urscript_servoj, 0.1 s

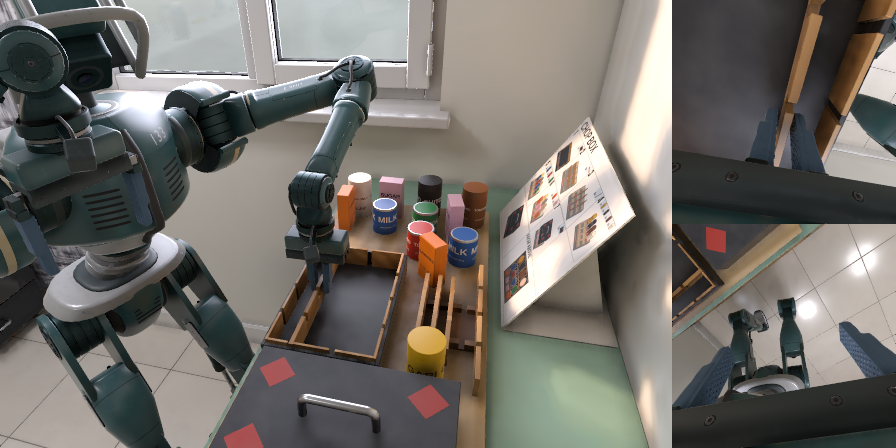R joints 143 44 -102 114 -46 98 -111, 314 -161 342, 0 0 -100, 0 -100 0, 110. L joints 109 48 -121 126 -90 68 6, 357 180 52, 1 0 -100, -93 -36 -1, 15. Torso joints 353. Base. Camera 832 -353 638, -53 66 -53, 80 60 -5
servoj([2.4927, 0.7732, -1.7839, 1.9961, -0.7975, 1.7151, -1.9333]) # right
rq_move(0) # right
servoj([1.8949, 0.8298, -2.1195, 2.2011, -1.5790, 1.1919, 0.1093]) # left
rq_move(220) # left
set_torso([0.353])
set_base([0.000, 0.000, 0.0000])

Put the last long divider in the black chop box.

servoj([1.9051, 0.8338, -2.1123, 2.2060, -1.5667, 1.2018, 0.1068]) # left
rq_move(204) # left
